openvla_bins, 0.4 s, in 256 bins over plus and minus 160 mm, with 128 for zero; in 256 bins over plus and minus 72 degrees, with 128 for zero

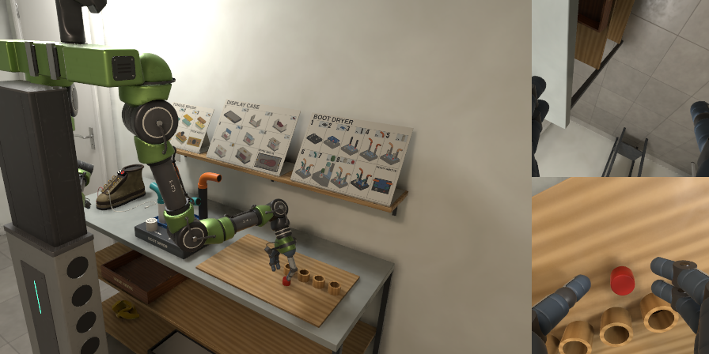R 61 352 1429, -7 92 38, -61 -34 72, 55, tips 0 -36 145, 12 35 147, -12 36 147. L -835 169 1679, -24 70 67, -36 57 -73, 126, tips 0 75 145, 12 -74 147, -12 -74 147. Base. Camera 1700, 4 -94 -35

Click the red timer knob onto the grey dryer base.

134 127 133 128 129 128 110 128 128 128 128 128 128 128 128 128 128 128 128 128 128 128 255 128 128 128 128 128 128 128 128 128 128 128 128
